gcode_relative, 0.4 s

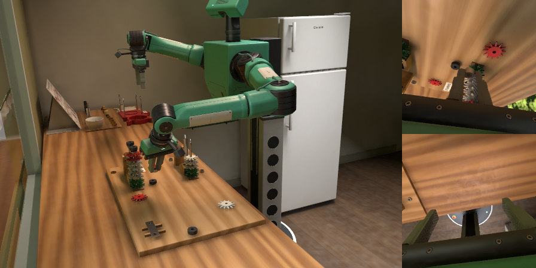R 494 -86 310, 0 0 -100, 0 -100 0, 110. L 567 510 124, 11 -44 -89, 96 26 -1, 16. Base. Camera 768 1620 580, -30 -91 -30, -94 32 -4

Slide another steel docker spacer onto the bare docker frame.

T2 G91 G1 X-67.0 Y-44.3 Z43.8 A0.0 B0.0 C-5.3 S0.0
